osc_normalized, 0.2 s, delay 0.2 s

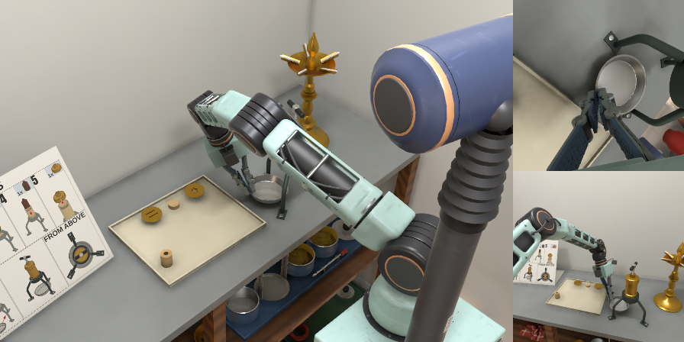R 617 -143 50, -18 -33 -93, -43 -82 38, 4. Base. Camera -318 709 1145, 56 -53 -64, -67 -74 2

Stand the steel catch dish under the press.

[-0.059, -0.110, -0.014, 0.000, 0.000, 0.000, 1.00, 0.000, 0.000, 0.000]
